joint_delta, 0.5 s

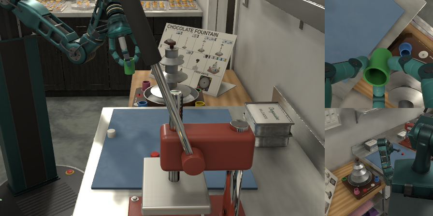R joints -30 50 105 -39 -113 -142, 559 199 1068, 23 11 -97, -82 55 -13, 31, tips 0 -25 152, 20 11 152, -21 12 153. Torso joints 619. Base. Camera 1572 -468 1458, -70 57 -43, 63 78 0

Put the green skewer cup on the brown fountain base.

R497501498498500502485t500510496i492495497m510489495 B584508612
